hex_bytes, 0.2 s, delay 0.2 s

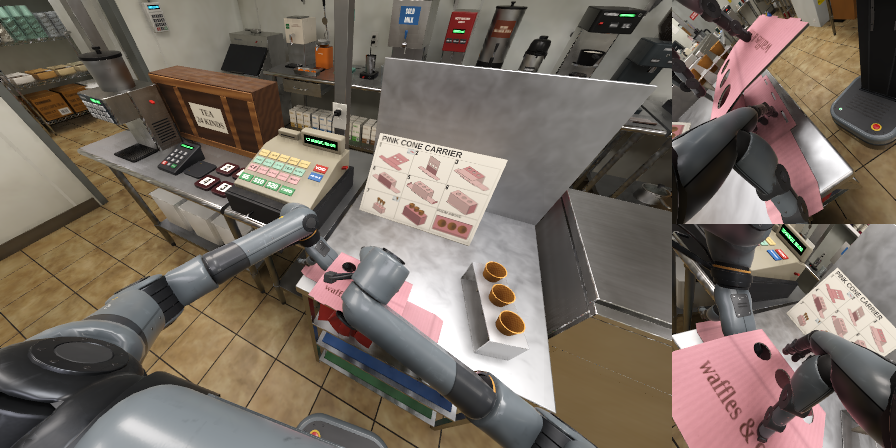R 77 524 321, 2 100 1, 15 -2 99, 96, tips 17 -13 122, 29 106 123, 6 107 125, -18 106 121. L -43 640 399, -9 99 5, -87 -11 49, 96, tips 17 37 106, 32 -130 107, 6 -131 107, -20 -131 104. Base. Camera 1531, 0 72 70, 100 0 0

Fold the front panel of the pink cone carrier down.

7EE81087A7C77E48140088008008008008008008008008008008008008057FF8108318047F0000800800800800800800800800800800800800800800800
